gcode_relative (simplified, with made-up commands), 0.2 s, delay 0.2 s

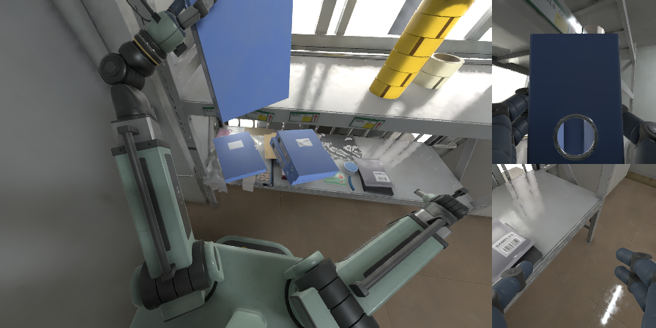R 424 -686 220, 44 -62 -64, -78 -63 7, 96, tips 0 -57 145, 12 56 147, -12 56 147. L 490 155 785, 56 -69 46, -81 -58 10, 52, tips 0 35 145, 12 -34 147, -12 -33 146. Camera 34 11 830, 61 9 -79, 15 -99 0

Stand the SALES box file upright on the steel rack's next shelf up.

T2 G91 G1 X28.1 Y7.8 Z4.0 A1.0 B0.7 C8.1 S36.6
